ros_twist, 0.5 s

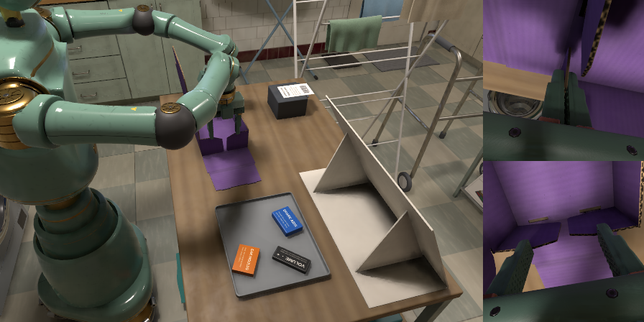R 540 -123 84, -1 0 -100, 100 -2 -1, 71. L 525 102 50, -42 2 -91, -4 -100 0, 2. Base. Camera 324 -924 726, 24 70 -68, 95 -32 0

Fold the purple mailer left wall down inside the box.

right_twist: {linear: {x: 0.000, y: 0.002, z: 0.000}, angular: {x: 0.00, y: -0.01, z: 0.00}}
right_gripper: {position: 0.067}
left_twist: {linear: {x: 0.002, y: 0.000, z: -0.002}, angular: {x: -0.01, y: 0.00, z: 0.00}}
left_gripper: {position: 0.030}
cmd_vel: {linear: {x: 0.000, y: 0.000}, angular: {z: 0.000}}
